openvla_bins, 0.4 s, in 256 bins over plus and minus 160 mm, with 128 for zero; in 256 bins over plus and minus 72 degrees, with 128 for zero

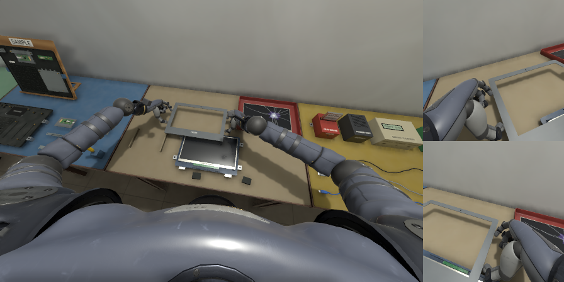R 79 -87 724, -48 33 81, 18 -87 46, 44, tips 12 6 120, 15 87 121, 6 43 74, -10 40 66, -21 39 60. L -226 -135 746, 48 48 73, -17 87 -46, 44, tips 12 -6 120, 14 -87 121, 6 -44 74, -10 -40 66, -21 -39 60. Base. Head 5 62. Camera 649, 0 -47 -88

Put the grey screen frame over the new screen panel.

153 185 98 128 128 128 118 130 128 128 128 128 128 128 128 128 128 128 128 128 128 128 153 186 97 128 128 128 119 130 128 127 129 128 128 128 128 128 128 128 128 128 128 128 128 128 128 128 128
